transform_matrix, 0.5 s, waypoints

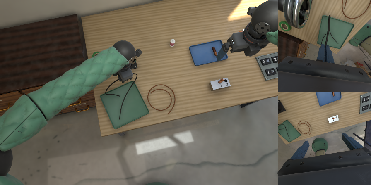R 807 -346 1230, 0 0 -100, 0 -100 0, 110. L 862 87 1042, -5 15 -99, -95 -31 0, 4. Camera 523 41 1889, 29 -3 -96, -16 -99 -2
right matrix: 1.000 0.000 -0.002 0.807 0.000 -1.000 0.000 -0.346 -0.002 0.000 -1.000 1.230; gripper: 0.110
left matrix: 0.307 -0.950 -0.051 0.862 -0.938 -0.311 0.155 0.087 -0.163 0.000 -0.987 1.042; gripper: 0.004

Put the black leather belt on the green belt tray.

right matrix: 1.000 0.000 -0.001 0.807 0.000 -1.000 -0.001 -0.347 -0.001 0.001 -1.000 1.230
left matrix: 0.083 -0.997 -0.008 0.809 -0.966 -0.083 0.245 0.091 -0.245 -0.012 -0.970 0.975; gripper: 0.000
